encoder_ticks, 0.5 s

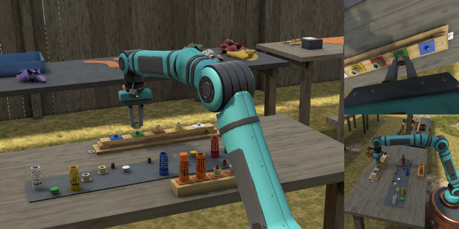R joints -16 26 71 0 83 16, 882 229 85, 0 0 -100, 0 100 0, 21. Camera -786 497 634, 93 -22 -30, -24 -97 -3
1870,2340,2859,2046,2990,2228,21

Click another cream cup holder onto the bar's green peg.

1870,2344,2891,2046,2955,2228,0
